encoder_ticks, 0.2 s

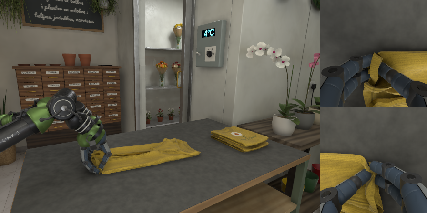R joints -23 9 105 -11 -70 -166, 558 -41 819, 9 1 -100, -98 -15 -9, 0, tips 0 -12 146, 12 3 148, -12 6 148. L joints -21 6 108 -14 -70 -162, 552 77 819, 10 0 -99, 99 -3 10, 2, tips 0 12 146, 12 -6 148, -12 -8 148. Torso joints 555. Base. Camera 572 -671 1166, 31 93 -22, 95 -32 1
1782,2149,3240,1918,1252,161,0,0,-12,146,12,3,148,-12,6,148,1814,2116,3278,1883,1246,204,2,0,12,146,12,-6,148,-12,-8,148,555,0,0,2048

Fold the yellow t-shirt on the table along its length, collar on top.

1783,2150,3234,1917,1256,162,0,0,7,137,12,-11,140,-12,-9,140,1815,2118,3272,1884,1250,205,0,0,8,145,12,-1,146,-12,-1,146,554,0,0,2048
